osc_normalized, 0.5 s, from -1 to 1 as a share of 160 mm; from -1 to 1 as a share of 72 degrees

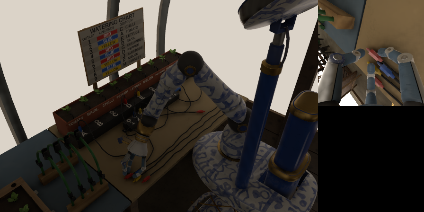R 345 388 29, -10 63 -77, -18 -78 -60, 33, tips 0 -23 147, 22 12 147, -22 13 146. Base. Camera -322 887 1037, 55 -57 -62, -73 -68 -1

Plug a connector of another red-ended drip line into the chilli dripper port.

[0.000, 0.001, -0.047, 0.000, 0.000, 0.000, 0.81, 0.000, 0.055, 0.000, -0.038, -0.027, 0.001, 0.035, -0.020, 0.005, 0.000, 0.000, 0.000]
